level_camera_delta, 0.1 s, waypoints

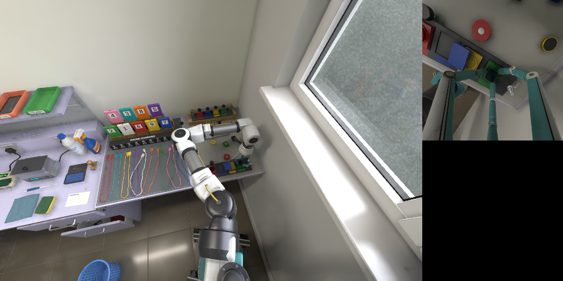R 198 961 465, -3 100 -5, 98 4 22, 31, tips 0 -22 199, 19 10 199, -19 11 199. Base. Head -84 56. Camera 997, 0 83 55, 100 0 0

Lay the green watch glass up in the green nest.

R500501501505500497486t500506499i492495498m508495498 B500500500 E505500
